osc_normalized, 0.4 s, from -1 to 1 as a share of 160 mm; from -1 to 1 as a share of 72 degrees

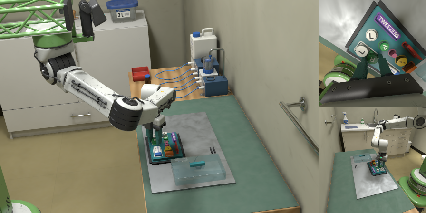R 672 29 845, 0 0 -100, 77 -63 0, 33. Base. Camera 598 -1555 1861, 6 88 -47, 99 -10 -7

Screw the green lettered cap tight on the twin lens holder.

[0.004, -0.006, 0.004, 0.001, 0.000, 0.139, 0.05, 0.000, 0.000, 0.000]
